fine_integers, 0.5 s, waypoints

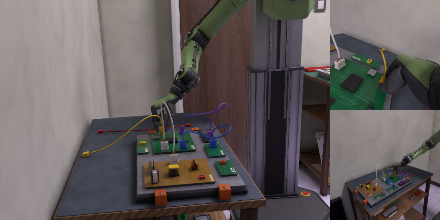R 384 -596 839, 30 -7 -95, 5 -99 9, 6, tips 19 32 124, 16 60 125, 6 45 63, -10 44 56. Base. Camera 1671 -613 1271, -96 3 -27, 4 100 -5
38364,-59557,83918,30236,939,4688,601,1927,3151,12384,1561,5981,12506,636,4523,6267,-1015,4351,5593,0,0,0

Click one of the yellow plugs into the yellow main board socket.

38128,-59722,83715,30231,994,3915,0,1419,4451,11984,1786,4579,11999,630,4531,6268,-1013,4310,5591,0,-1,-1
